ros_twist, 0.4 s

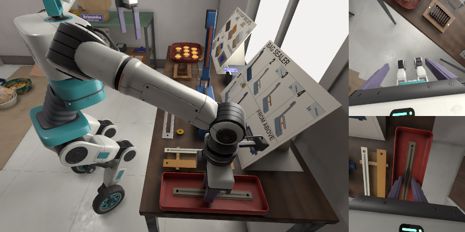R 116 -758 20, 0 0 -100, -71 -70 0, 32. L 373 6 210, 0 0 -100, 0 -100 0, 128. Base. Camera -115 -870 504, 51 55 -66, 74 -67 1

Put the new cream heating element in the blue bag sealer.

right_twist: {linear: {x: 0.007, y: 0.011, z: 0.067}, angular: {x: 0.00, y: 0.00, z: 0.00}}
right_gripper: {position: 0.032}
left_twist: {linear: {x: 0.000, y: 0.000, z: 0.000}, angular: {x: 0.00, y: 0.00, z: 0.00}}
left_gripper: {position: 0.128}
cmd_vel: {linear: {x: 0.000, y: 0.000}, angular: {z: 0.000}}
